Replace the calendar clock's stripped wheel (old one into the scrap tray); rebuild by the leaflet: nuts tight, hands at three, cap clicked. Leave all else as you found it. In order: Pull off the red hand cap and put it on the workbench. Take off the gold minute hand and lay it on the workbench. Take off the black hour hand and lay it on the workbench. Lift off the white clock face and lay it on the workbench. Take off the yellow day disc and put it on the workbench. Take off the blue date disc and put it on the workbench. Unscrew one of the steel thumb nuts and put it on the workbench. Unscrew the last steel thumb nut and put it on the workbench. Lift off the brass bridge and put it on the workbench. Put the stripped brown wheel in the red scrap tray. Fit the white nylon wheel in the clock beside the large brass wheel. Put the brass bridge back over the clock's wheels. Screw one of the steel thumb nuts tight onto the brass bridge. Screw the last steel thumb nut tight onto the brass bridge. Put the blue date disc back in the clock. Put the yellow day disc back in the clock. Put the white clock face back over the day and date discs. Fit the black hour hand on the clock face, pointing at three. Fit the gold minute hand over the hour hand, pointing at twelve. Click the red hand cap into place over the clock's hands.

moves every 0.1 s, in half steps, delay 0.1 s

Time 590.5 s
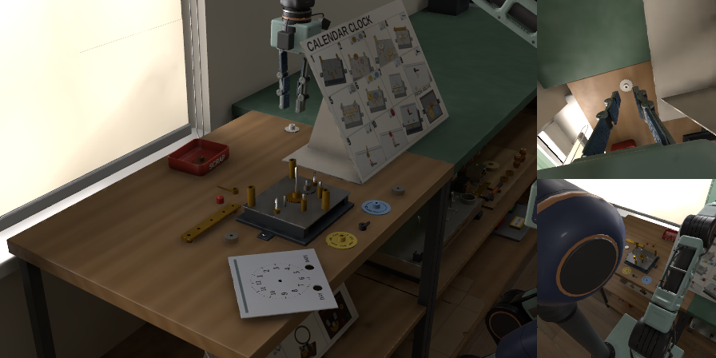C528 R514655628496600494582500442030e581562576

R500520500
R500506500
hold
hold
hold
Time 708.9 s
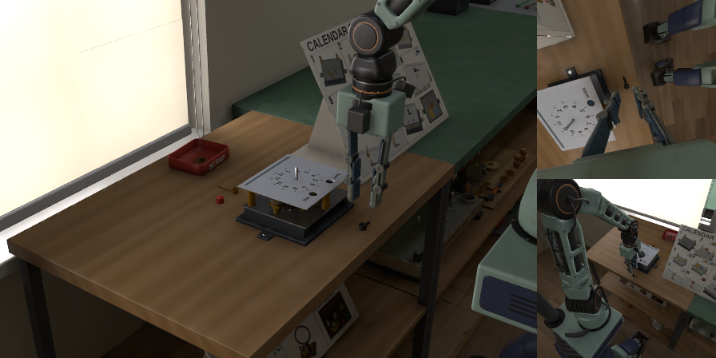C528 R541653519500600500581500441030e592519482

R500536500
R500516500
hold
R500500500
hold
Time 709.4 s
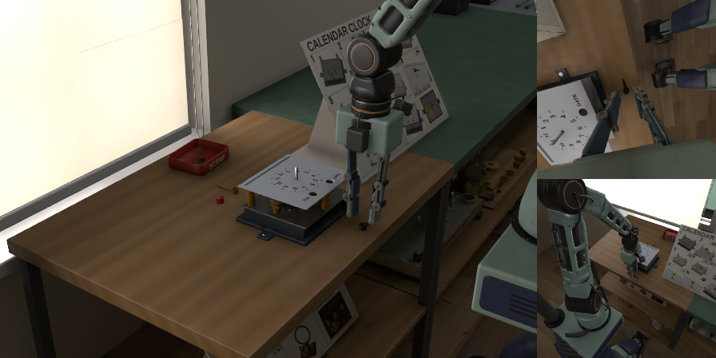C528 R541660519500600500581500442030e584521484

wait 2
R500510500500502500500
R500522500
R500526500
R500522500500500500470
R500512500
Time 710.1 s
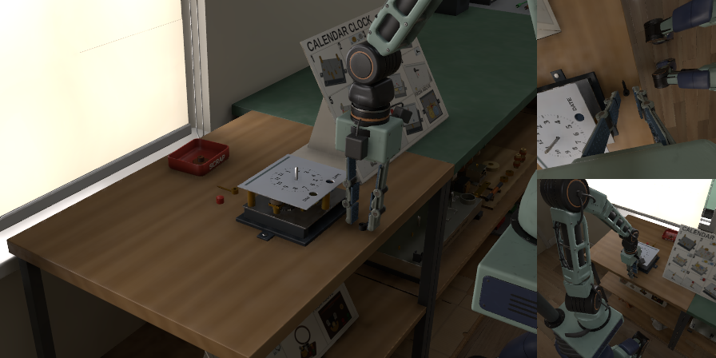C528 R541663519500600500581500441030e581522485

hold
hold
hold
hold
hold
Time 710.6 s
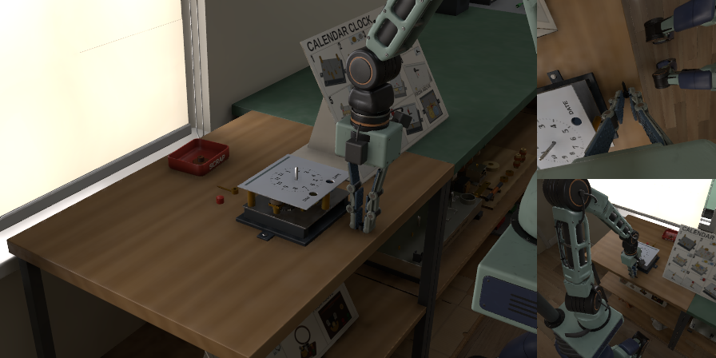C528 R541665519500600500581500441013e579523485

hold
R500492500
R500476500
R500448500
R498424500
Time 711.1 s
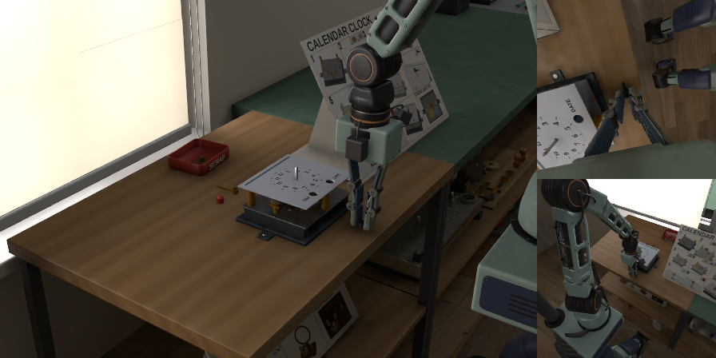C528 R541663519500600500581500441013e582522485

R489402505
R478398511
R448418525500502498500
R421448537
R402478546500504498500
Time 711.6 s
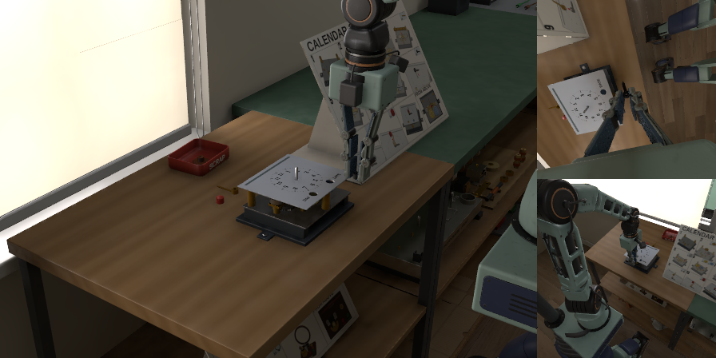C528 R535639522499600500581501441013e596518482

R402498546500504500500
R421510537
R446516525
R474516512
R493514504
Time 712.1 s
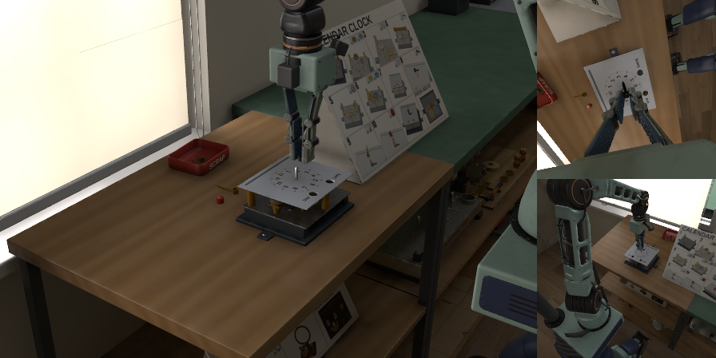C528 R513638532501600500579499439013e574525486

hold
hold
hold
R500506500
R500510500
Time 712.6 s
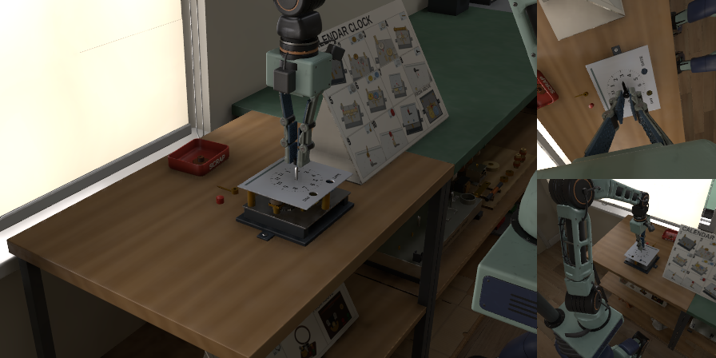C528 R512640532500600500579500439013e573525486

R500514500
R500512500
hold
R500502500
hold
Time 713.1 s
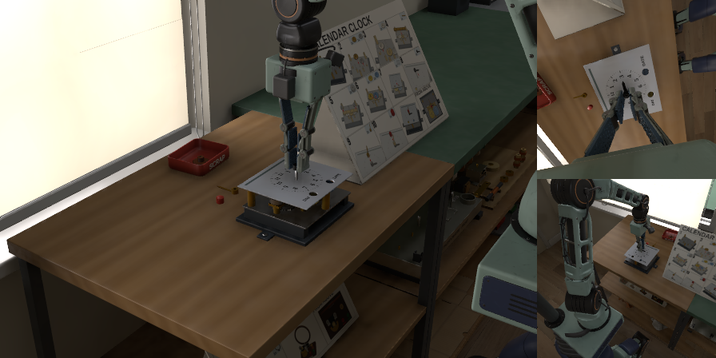C528 R512642532500600500579500439013e572526487

hold
R500512500
R500524500
R500526500
R500520500
R500510500
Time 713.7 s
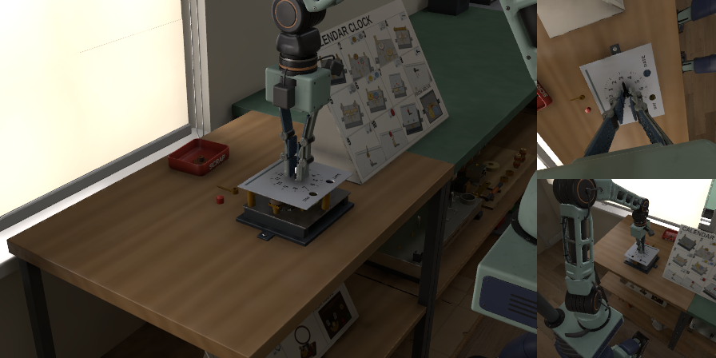C528 R512647532500600500579500439013e570527487

hold
hold
R500502500500502500517
hold
hold
hold
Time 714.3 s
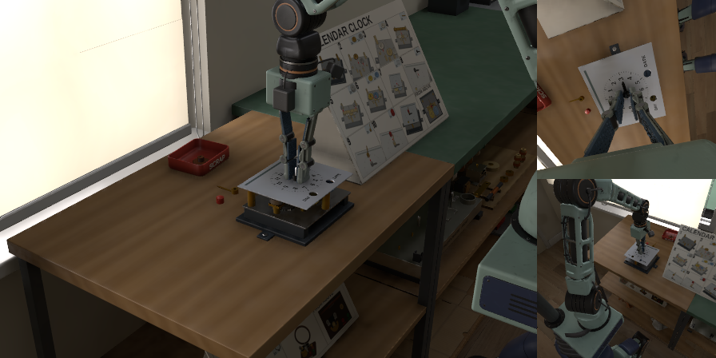C528 R512648532500600500579500439020e569527487

hold
hold
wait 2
R500488498
R500474500
R497456503
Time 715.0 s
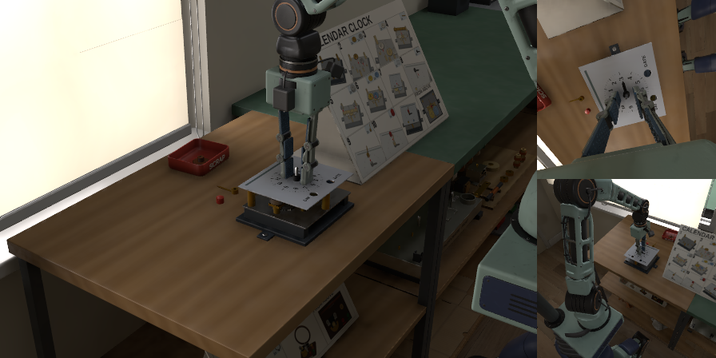C528 R512647532500600500579500439030e570527487

R493446506500496500500
R490460509500484500500
R483482514500468500500
R467496524500442498500
R451500534500418500500
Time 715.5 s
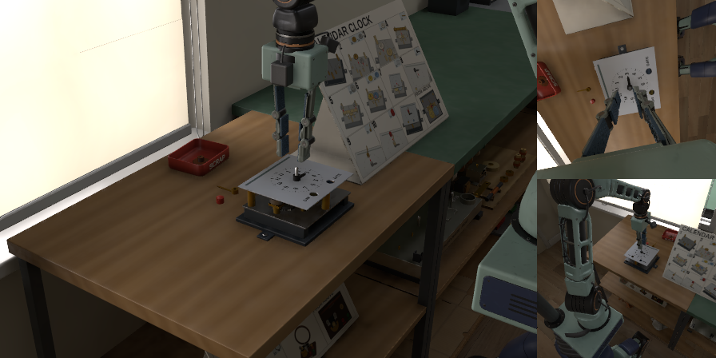C528 R510637534500600500586500449030e572526487

R440502543500404500500
R439500545500400500500
R435500546500396500500
R437500546500398500500
R448502539500408502500
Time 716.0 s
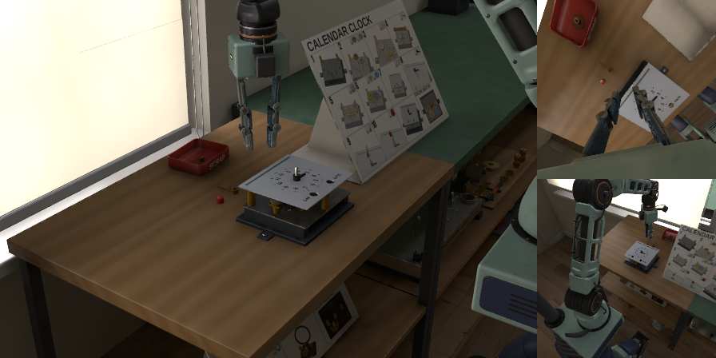C528 R494637545501600499594500535030e561534499

R458506531500426502500
R472514521502452501500
R482528510500478502500
R493546504
R499564502
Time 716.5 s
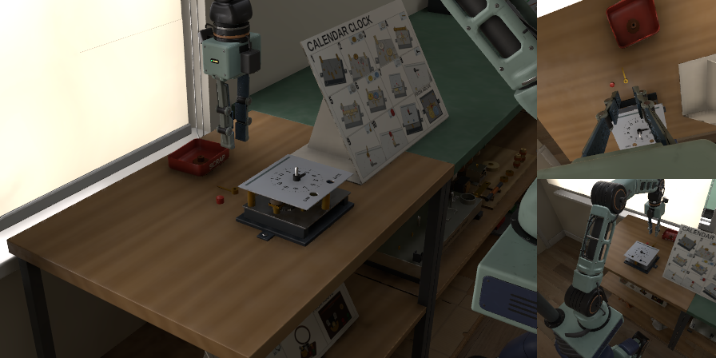C528 R484640552500600499559500581030e554543507

R500572500502500500500
R500568500
R500554500
R500536500500500502500
R500518500
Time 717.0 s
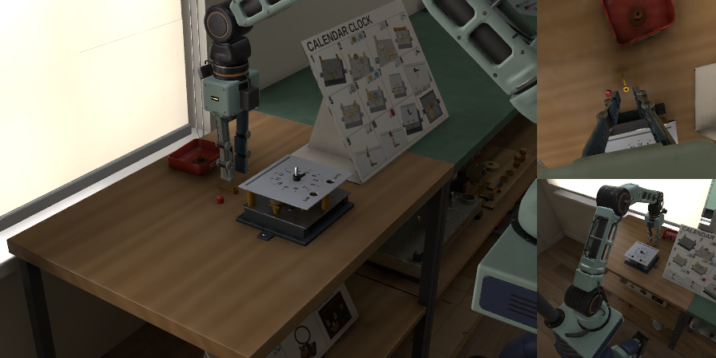C528 R483657553501600500558500581030e550548510

hold
hold
hold
hold
R500510498
R500522498
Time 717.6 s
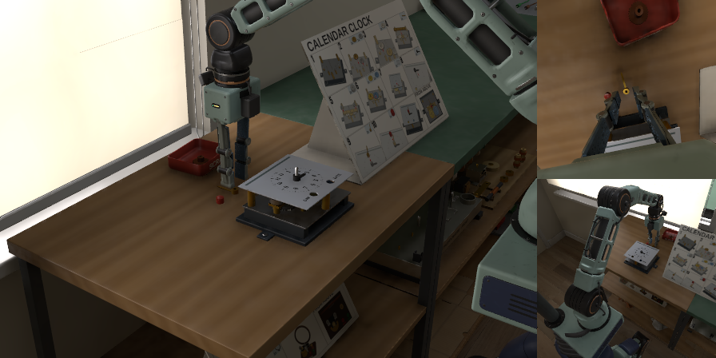C528 R483660553500600500558500581030e549549510

R500526500
R500522500500500500470
R502514500
hold
R500500500
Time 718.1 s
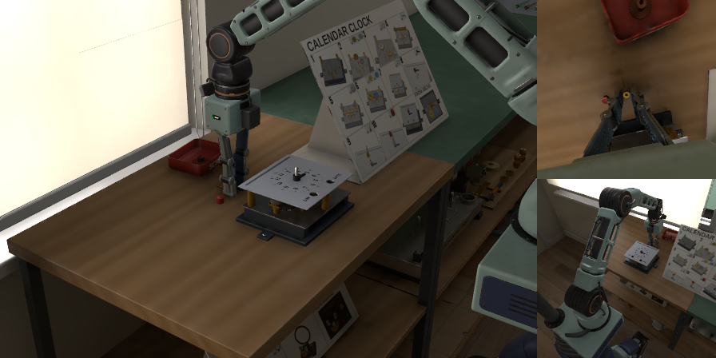C528 R484665552500600500558500581014e548551511

hold
hold
hold
hold
R500490500
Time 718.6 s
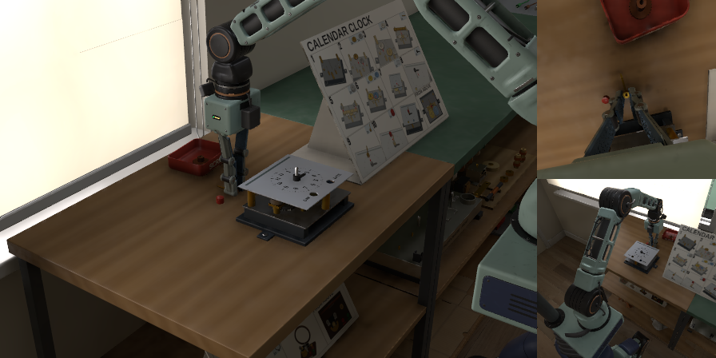C528 R484665552500600500558500581013e548551511

R500478500
R500454500
R502434500
R505412497
R511404493
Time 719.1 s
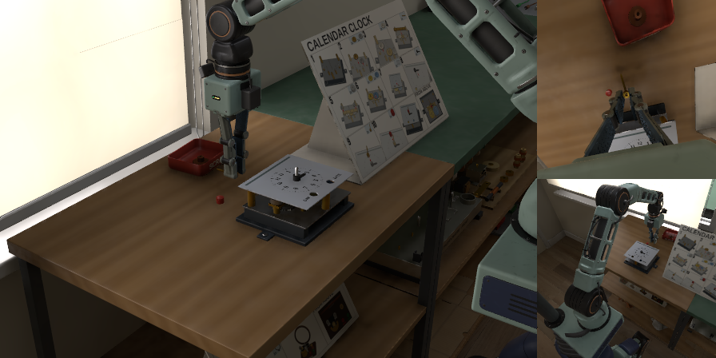C528 R484653552500600500558500581013e551547509

R528416481
R547438466
R568464449
R582484439498498499500
R583498441
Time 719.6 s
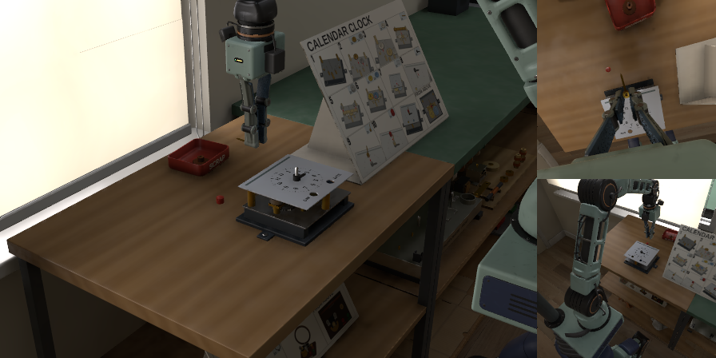C528 R496636543499600501558500581013e564533501

R576504447
R556512458
R537516473
R518516488
R505512497
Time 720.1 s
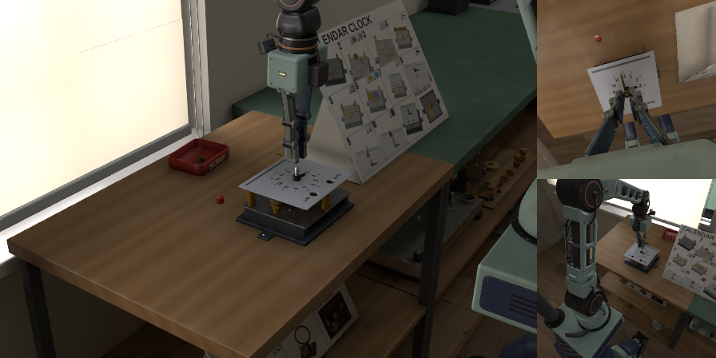C528 R512638532500600500558500582013e578524493

hold
hold
hold
hold
R500506500
R500510500
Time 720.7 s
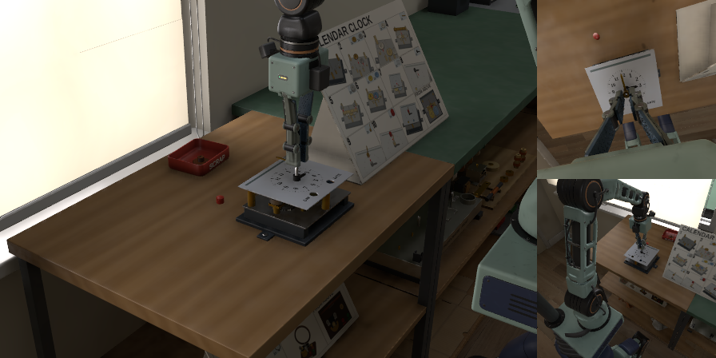C528 R512639532500600499558500582013e578525493

R500514500
R500512500500498500500
hold
R500502500
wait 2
R500508500
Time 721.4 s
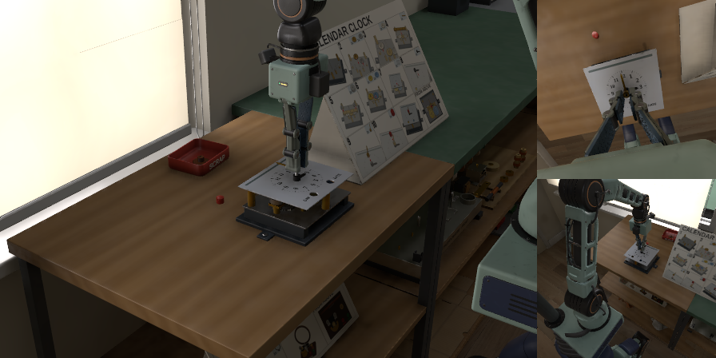C528 R512642532500600499557500582013e576525494

R500514500
R500514500
R500510500
R498506500
hold
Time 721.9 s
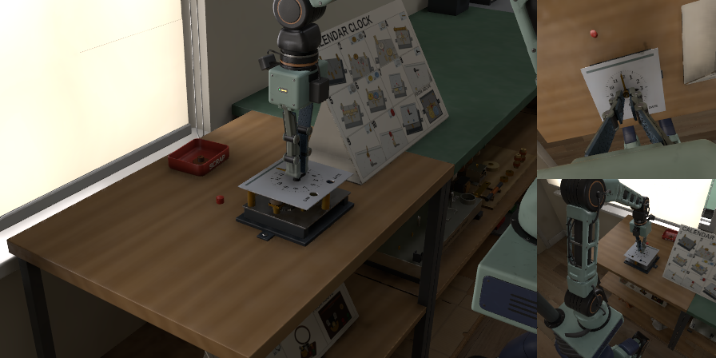C528 R512645532500600499557500582013e575526495

hold
R500502500
R500502500500500500517
hold
hold
hold
